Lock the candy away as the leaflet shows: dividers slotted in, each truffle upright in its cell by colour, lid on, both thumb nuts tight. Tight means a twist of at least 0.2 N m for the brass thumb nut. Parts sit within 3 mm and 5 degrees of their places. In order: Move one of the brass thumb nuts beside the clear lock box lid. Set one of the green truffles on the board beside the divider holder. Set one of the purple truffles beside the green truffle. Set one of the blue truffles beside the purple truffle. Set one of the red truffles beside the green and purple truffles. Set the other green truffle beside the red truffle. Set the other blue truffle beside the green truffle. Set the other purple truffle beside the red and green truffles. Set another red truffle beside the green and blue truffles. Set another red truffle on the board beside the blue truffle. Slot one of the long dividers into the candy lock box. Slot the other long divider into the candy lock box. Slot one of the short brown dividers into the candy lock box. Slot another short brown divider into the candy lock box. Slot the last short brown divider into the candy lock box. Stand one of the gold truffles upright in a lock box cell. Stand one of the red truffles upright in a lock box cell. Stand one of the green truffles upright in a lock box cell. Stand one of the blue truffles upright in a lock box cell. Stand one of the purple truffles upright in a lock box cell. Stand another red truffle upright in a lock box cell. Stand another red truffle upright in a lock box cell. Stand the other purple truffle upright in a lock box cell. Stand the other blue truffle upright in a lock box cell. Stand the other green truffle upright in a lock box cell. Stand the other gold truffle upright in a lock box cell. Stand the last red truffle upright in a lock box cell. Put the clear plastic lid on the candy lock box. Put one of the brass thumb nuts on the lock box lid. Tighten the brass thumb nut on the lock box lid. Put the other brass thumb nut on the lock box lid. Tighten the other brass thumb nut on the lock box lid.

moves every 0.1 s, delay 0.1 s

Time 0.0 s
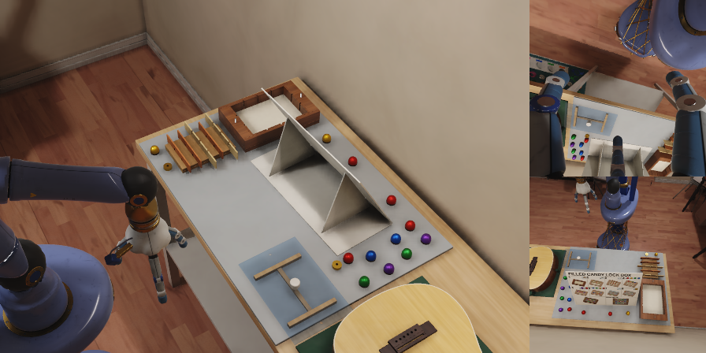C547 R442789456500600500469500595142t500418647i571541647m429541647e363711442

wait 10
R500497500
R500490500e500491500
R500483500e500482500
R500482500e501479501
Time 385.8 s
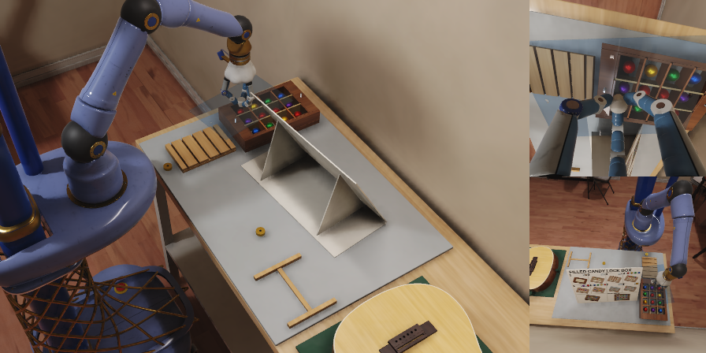C547 R486827634499600499599501516018t500484645i516509647m486508646e429725590

R544508517501510499500
R530511511501508499500
R516512506501504499500
R507507502
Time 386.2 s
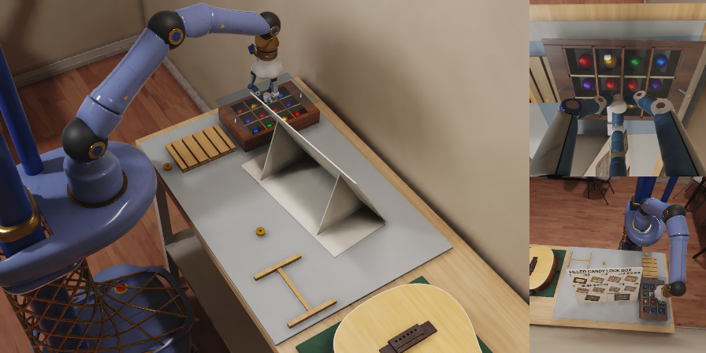C547 R503831641499600499600501501018t500484645i516509647m486508646e441740597

R502502500
hold
hold
Ri466482474
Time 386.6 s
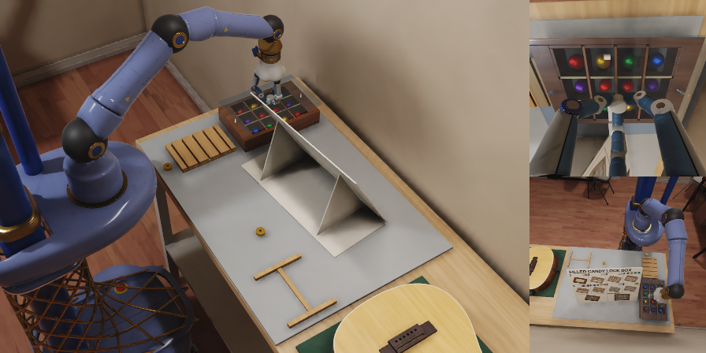C547 R505833641500600500600500500018t500484645i516509647m486508646e442742597

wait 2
R499500500500501500500
R498501499502502500500
R498501499
R498500499502501499500
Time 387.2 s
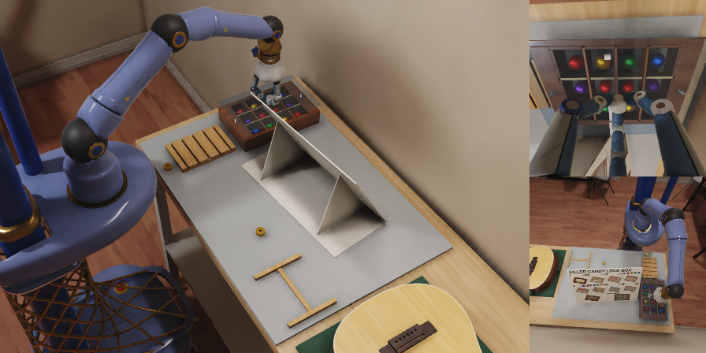C547 R504834641500600501600500498018t500484645i516509647m486508646e442742597

R498502500502501499500
R499503500
R500503500
R500503500
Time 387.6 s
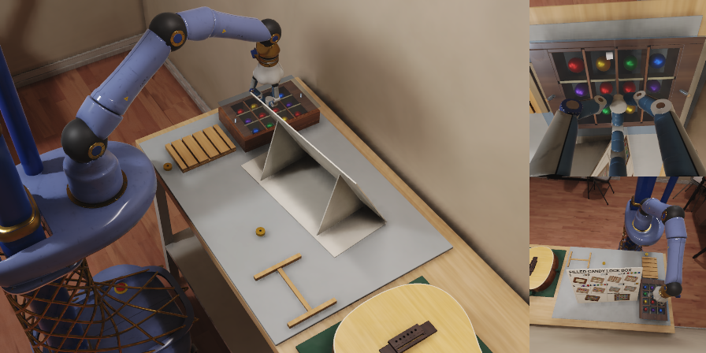C547 R504835641501600503600499497018t500484645i516509647m486508646e441740596

R499504500
R500504499
R500503500
R500503500
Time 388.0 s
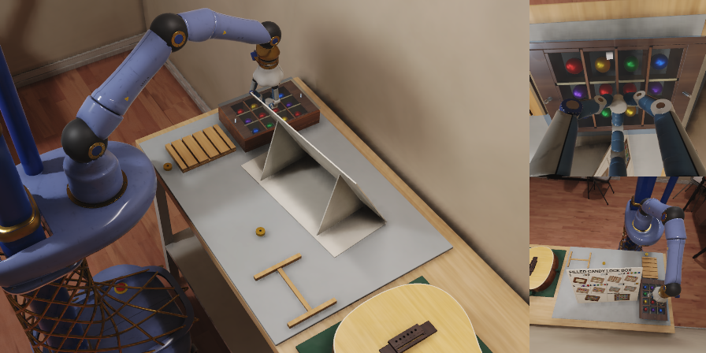C547 R504837641501600503600499497018t500484645i516509647m486508646e442741596

R499503500
R500503500
R500502500
hold
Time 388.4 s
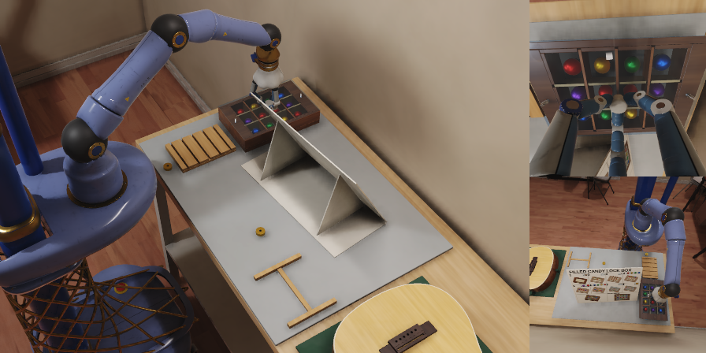C547 R504839641501600503600499497018t500484645i516509647m486508646e442742597

R500499500
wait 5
R500500499t501516492i476488485m521488487
Rt500504499i494497498m505497498
Rt500499500i501500500m499500500
Rt500499500i501501500m499501500
Rt500498499i501501499m499501499
Rt500498499i501501499m498501499
Rt500493500i505503499m493504500
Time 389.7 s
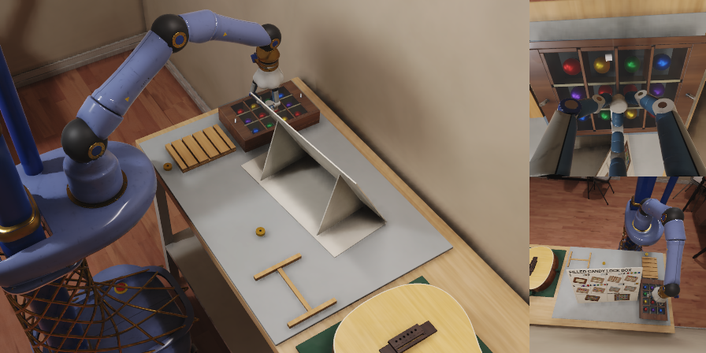C547 R504839641501600503600499497024t500481646i519510647m484510646e442742597

Rt500489501i509506500m490506501
Rt500491501i507505500m492505501
Ri504503500
Rm498501500
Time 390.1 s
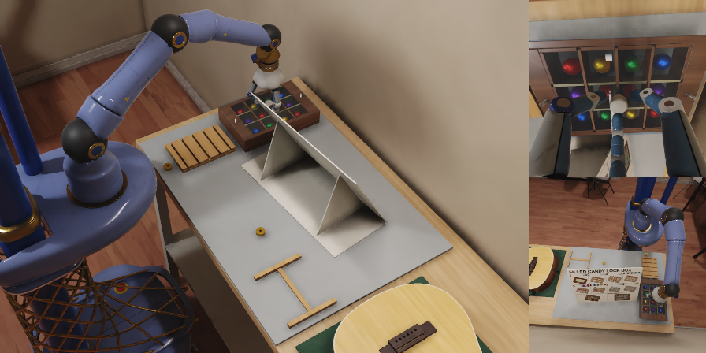C547 R504839641501600503600499497043t500471646i526515647m475515647e442742597

hold
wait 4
R498485498
R494472495
R483470485
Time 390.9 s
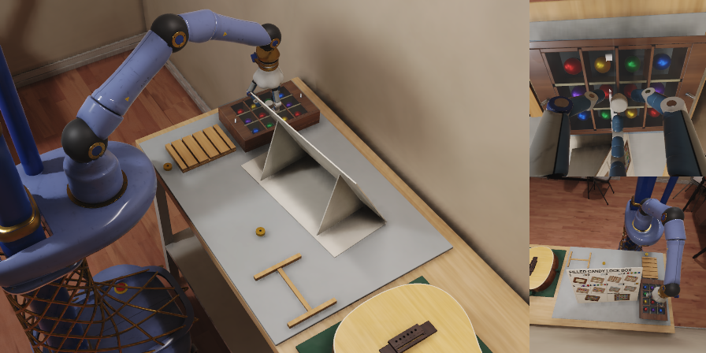C547 R503834641501600504600499497044t500470646i526515647m474515647e440738595

R472477475
R465486467499500501500
R463495462
R465500460499499501500
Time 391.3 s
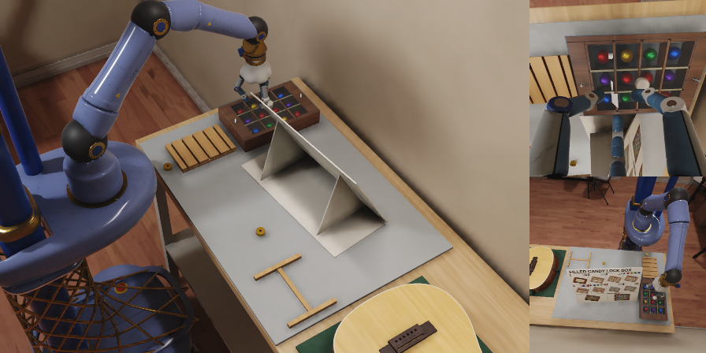C547 R493826631501600504600499497044t500470646i526515647m474515647e432725588

R467500458
R469500456
R472501454
R479504451498499501500
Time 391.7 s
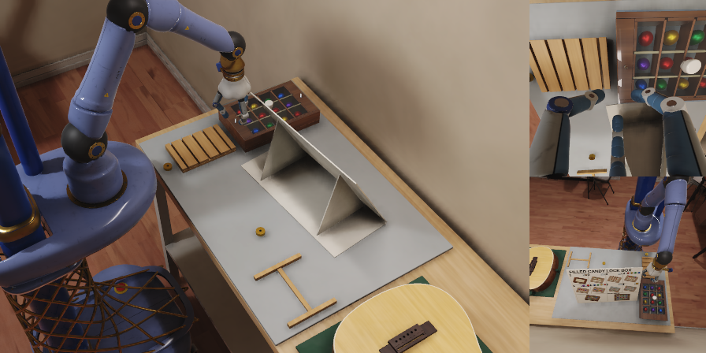C547 R478826613501600503600499498044t500470646i526515647m474515647e422714577

R487506449
R497508449
R504510448499500501500
R511512449
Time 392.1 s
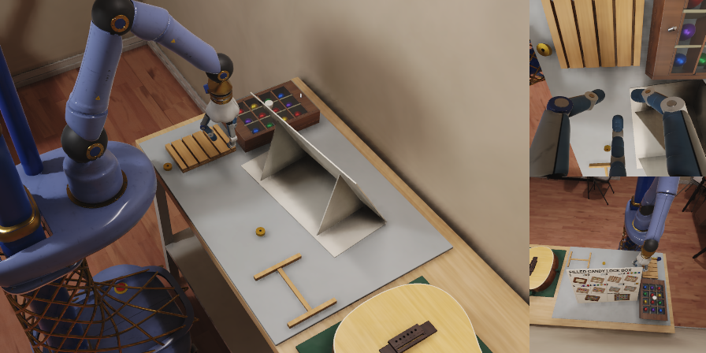C547 R473829588501600502600499499044t500470646i526515647m474515647e418709565

R516513450499499501500
R518513452
R520513453
R521513453
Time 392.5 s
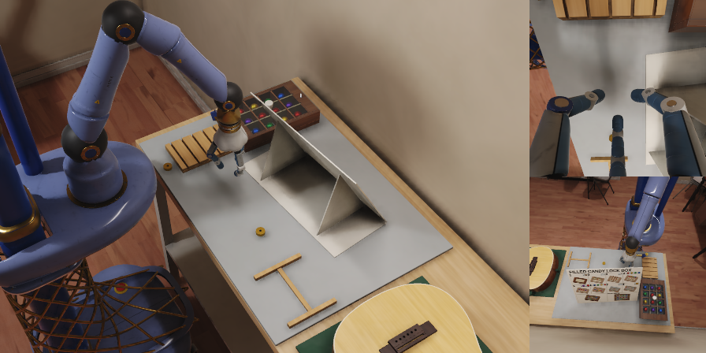C547 R479834568500600502600500500044t500470646i526515647m474515647e424711562

R521513453
R521513453498499499500
R521513454
R520512456
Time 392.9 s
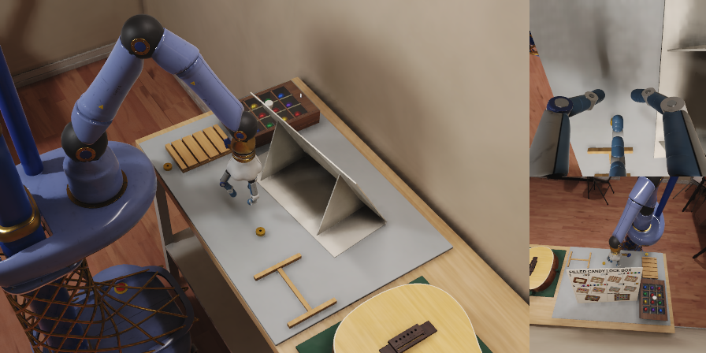C547 R488840547500600501600500501044t500470646i526515647m474515647e435716555

R518511460
R513508470
R509505481
R504502491
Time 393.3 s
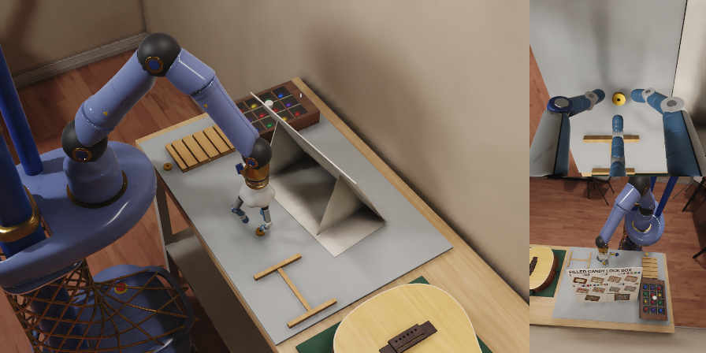C547 R497845530500600501600500501044t500470646i526515647m474515647e445722546

R501501498499500500500
hold
hold
hold
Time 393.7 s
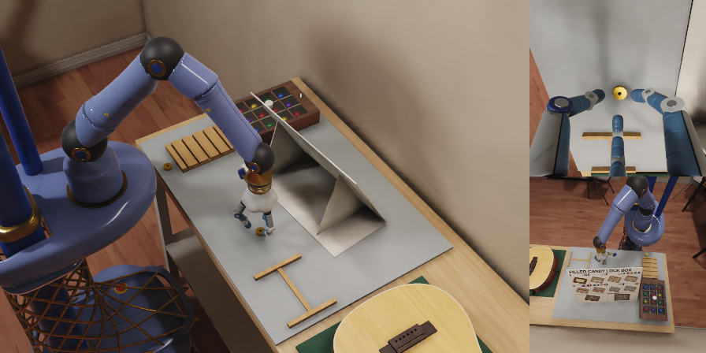C547 R497846528500600500600500501044t500470646i526515647m474515647e445723546

R500509502500499500500t500502500i498499500m503498500
R501519504t500505500i496497500m504497500
R502519503m504497500
R501514501t500505500i496497500m505497500
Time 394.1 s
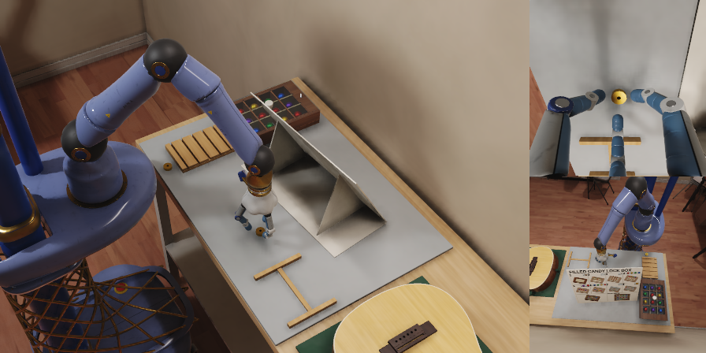C547 R498851529499600500600501502039t500473646i524514647m477513647e448726546

R500507500501500499500t500505500i496498500m505498500
R500502500i496498500m505498500
Rt500505500i496498500m505497500
Rt500505500i496498500m505497500
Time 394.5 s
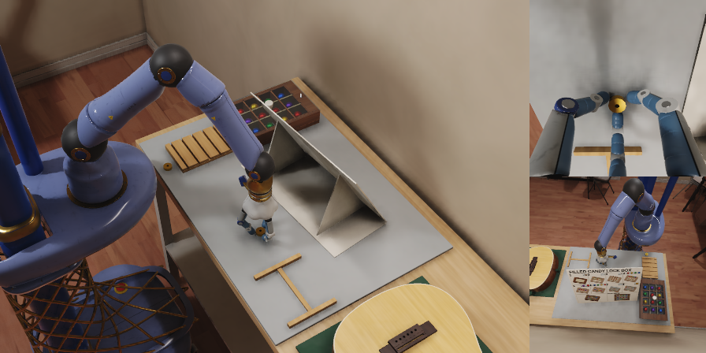C547 R498854529500600501600500502029t500478646i520512647m481511647e449727545

Ri496498500m505497500
Rt500499500i496498500m501500499
Rt500501500i499500500m502498499
Rt500506498i494496497m508495496
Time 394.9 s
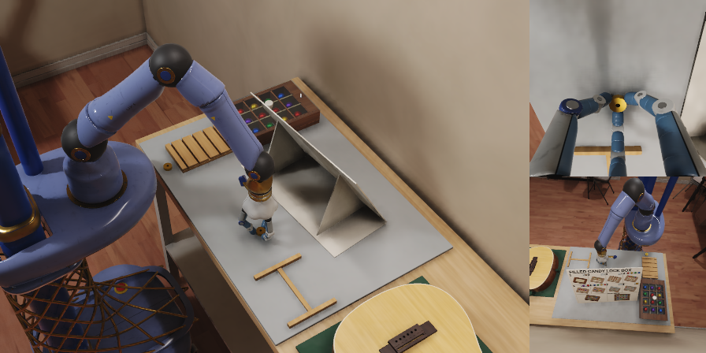C547 R498854529500600501600500502023t500480647i517510647m483510647e449727545

Rt500512495i488493493m515491493
Rt500514493i484490490m519489490
R500498500m517490490
R499487501i485491492
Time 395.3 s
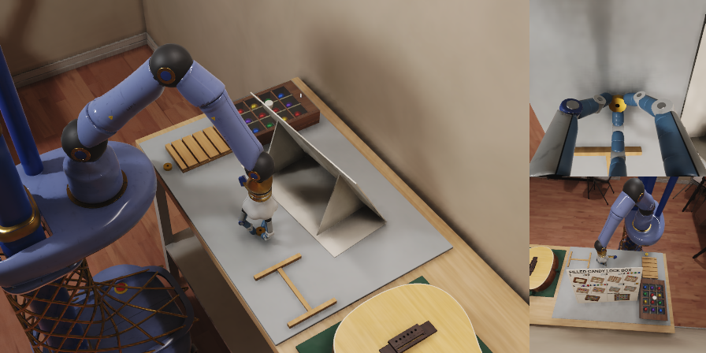C547 R498854529500600501600500502019t500482646i515509646m486509647e449727545

R498476504500497500500t500511495i488493494m514491493
R493477514500491500500t500509496i490494495m511492494
R489483525499485500500t500510496i489493495m512492494
R485487537499483500500t500509496i490494495m511492494
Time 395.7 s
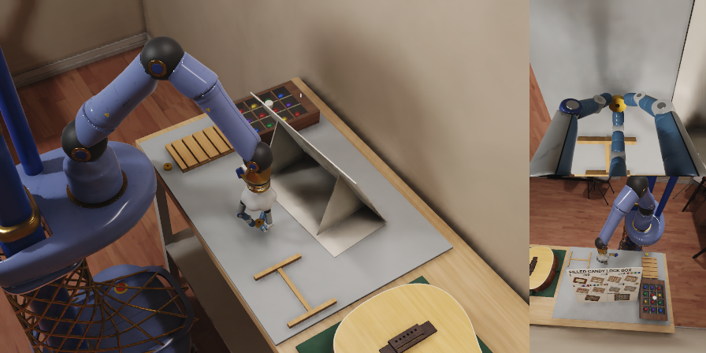C547 R496846532501600501600499508019t500482646i515509646m485509647e444722547

R482489544500483501500
R482490543500482501500
R484491541500481501500t500511495i488493494m513492493
R484492539500482501500t500512495i488492493m514491492
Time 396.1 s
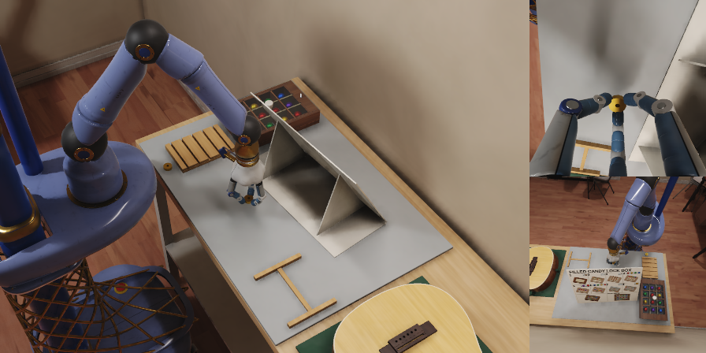C547 R488840552501600500592499538020t500482647i515509646m485509647e434715555

R484492540501482500500
R484491540501482500500
R484491540500482501500t500512494i487492493m515490491
R483491543500481501500t500510496i491494496m511492494
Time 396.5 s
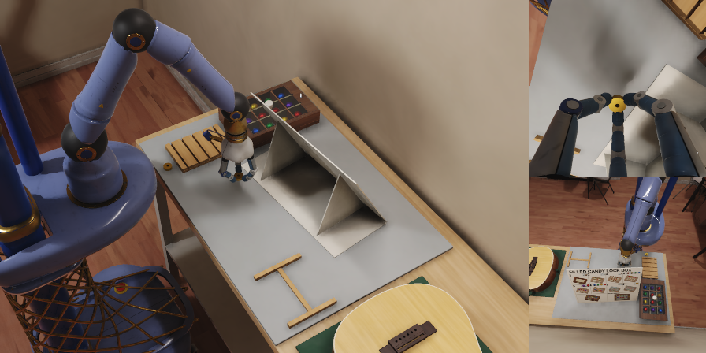C547 R482837568501600500580499560019t500482647i515509646m485509647e429712559

R483491545500481500500
R485491546500482500500
R488493545501482500500i490494495
R492494542501482500500
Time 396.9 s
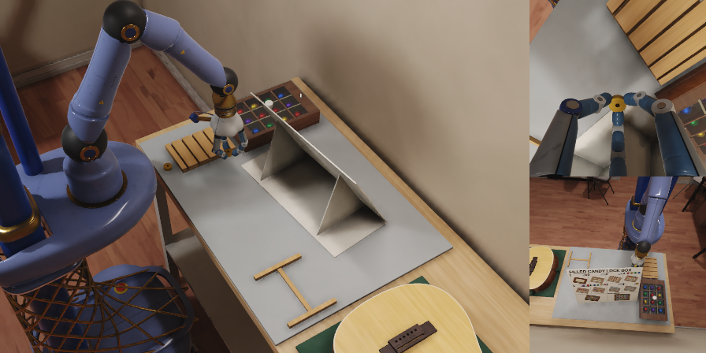C547 R474833590501600500557500582020t500482647i516509646m485509647e423711565

R495494539500481501500t500511495i489493494m512492493
R499496537500481501500m513491493
R503497535501482500500
R508499536501482500500
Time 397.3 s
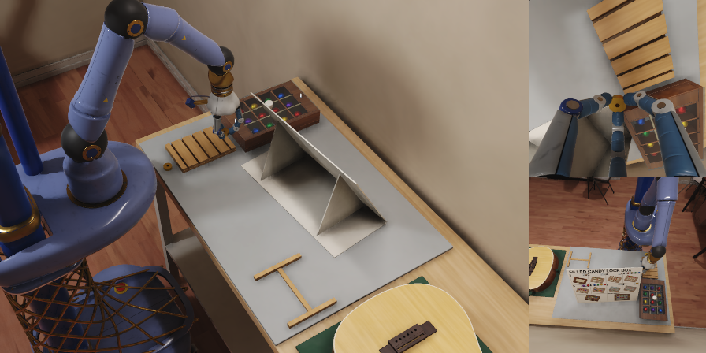C547 R472831607500600500531500595020t500482647i515509646m485509647e425713570

R512500538500482500500
R512504535500483500500t500512494i488492494m514491492
R510507529501485499500t500513494
R507510518501490499500t500514493i486491492m516490490
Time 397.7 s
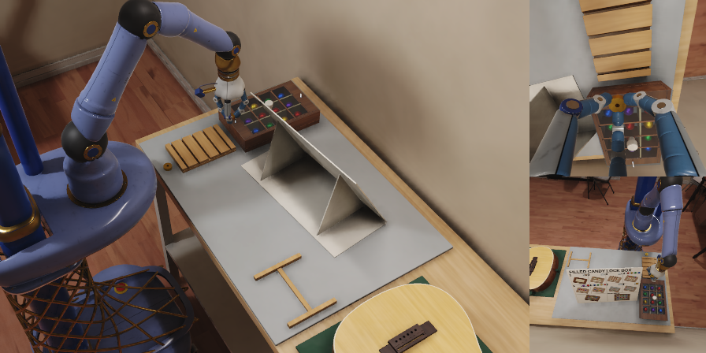C547 R476832623500600500505500600019t500482647i515509646m486509647e432719578

R504511509501495500500
R502507503
Rm515489491
hold
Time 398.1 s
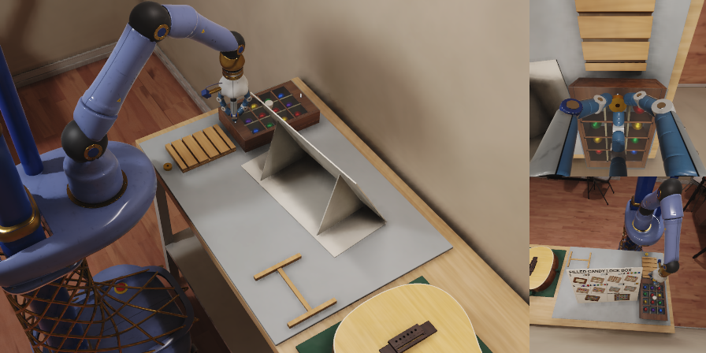C547 R478836627500600500498500600019t500482646i516509646m486509646e434722580

hold
hold
R500500500
R501502500
R501503500
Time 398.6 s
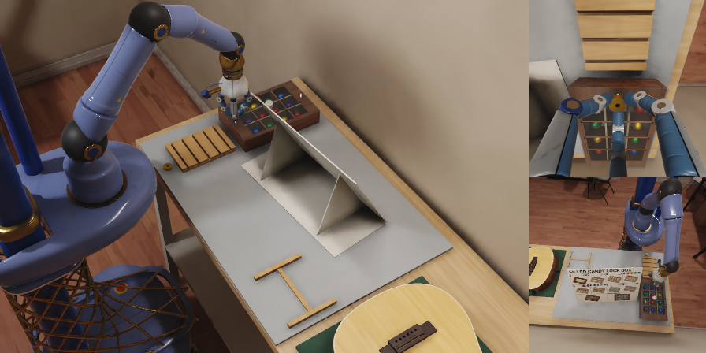C547 R478836627500600501498499600019t500482646i516509646m486509646e434722580

R501504500
R500505500
R500505500
R500505499
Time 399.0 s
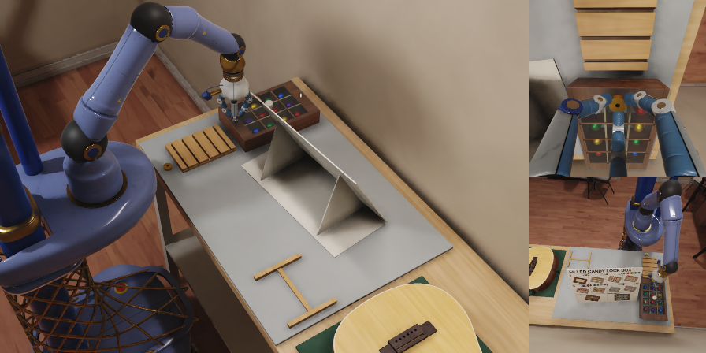C547 R478838627500600501498499600019t500482646i515509646m486509646e435723580

R500505499
R500504500
R500499500
hold
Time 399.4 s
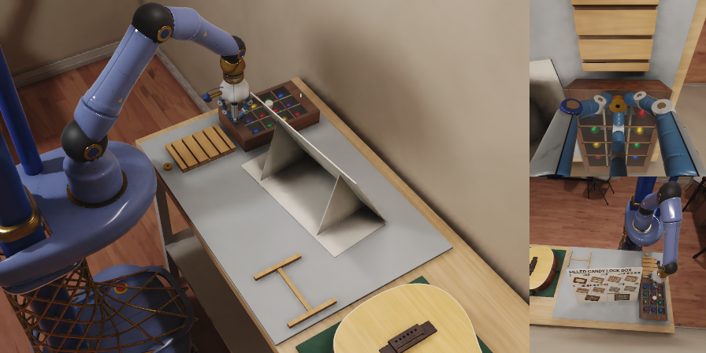C547 R478839627500600501498499600019t500483646i515509646m486510646e436724581

hold
hold
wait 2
R499499499500521500500t501513494m515488491
R499499499500542500500
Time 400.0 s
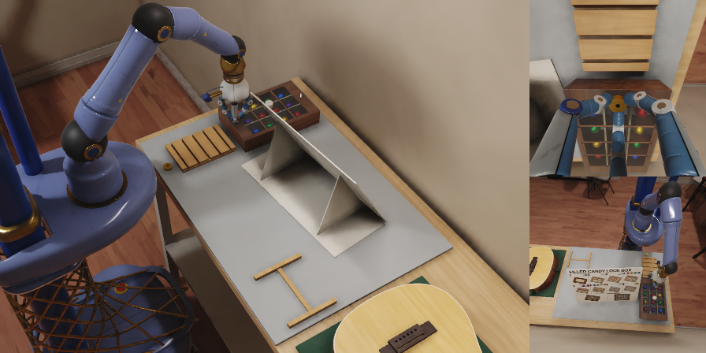C547 R478839627500600501498499600019t500483646i515509646m486510646e436724581

R499500499500550500500
R499500499500551500500
R499499499500550500500
R499499499500550500500
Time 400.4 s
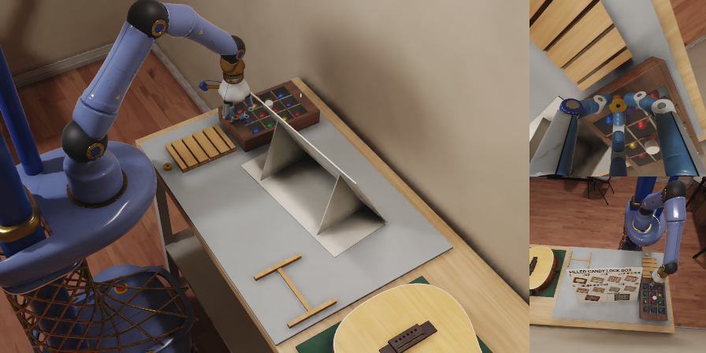C547 R478839627500600500563499578019t500483646i515509646m486510647e432723585

R499500499500550501500
R499500500500550501500
R499499500500550500500
R499499500500550500500
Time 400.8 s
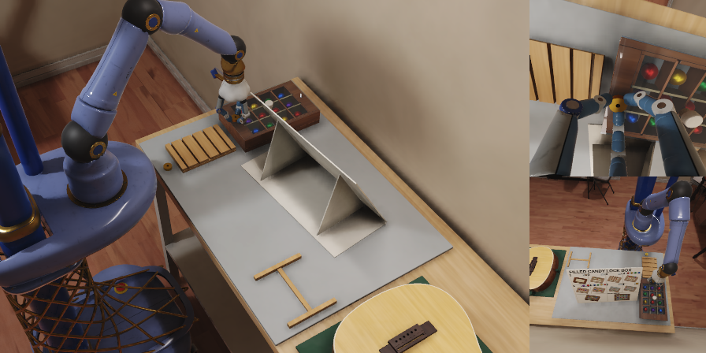C547 R479839627500600500600500503019t500483646i515509646m486510647e427724591

R498500500500550500500
R498500500500550500500t501513493m515487490
R498500500500550500500
R498500500500549500500
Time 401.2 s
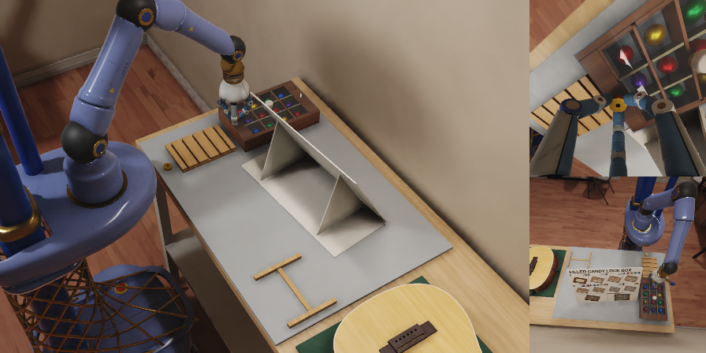C547 R478839626500600500580500440019t500483646i516509646m486510646e424724594

R498500500500550500500
R498500500500549500500
R499500500500549500500
R499500501500549501500
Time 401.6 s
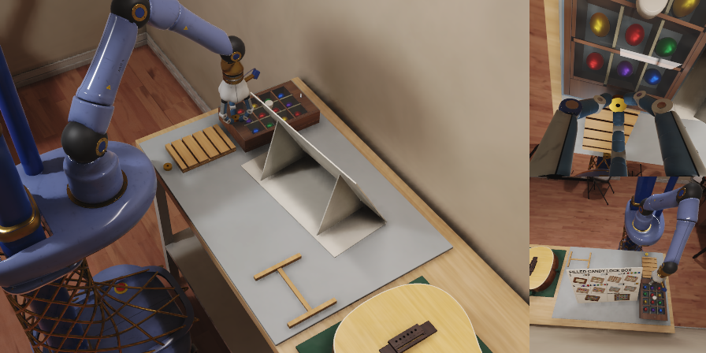C547 R478839626500600500517500401019t500482646i516509646m486509646e419726599

R498500501500549501500t501514494i485492493m513487491
R498500501500546500500
R499500501500529500500t501514493
R499500500t501514493
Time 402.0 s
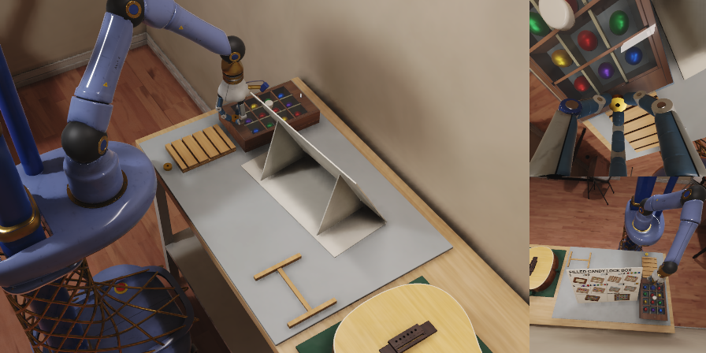C547 R478839627500600501442501419019t500482646i516508646m486509646e415729605

Rt501515493i485493492
Rt501514493
Rt501511495i489494495m510491494
Rt500504498i496498498m504497498
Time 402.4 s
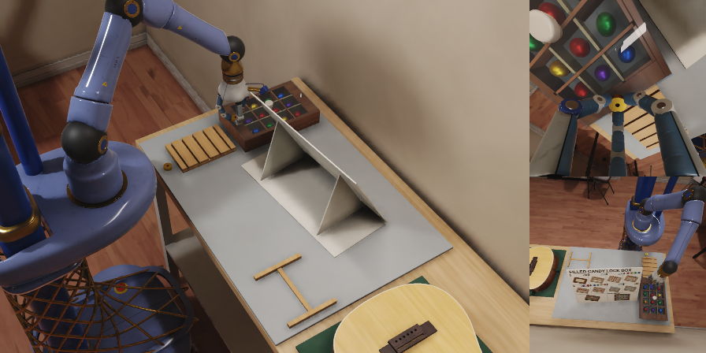C547 R478839626500600501439501421019t500482646i516509646m486509646e415729605

Rt500499500i501500500m499500500
Rt500499500m499501500
Rt500498500i501501500m498501500
Rt500498500i502501500m498501500
Rt500497500i503502500m497502500
hold
Rm497501500
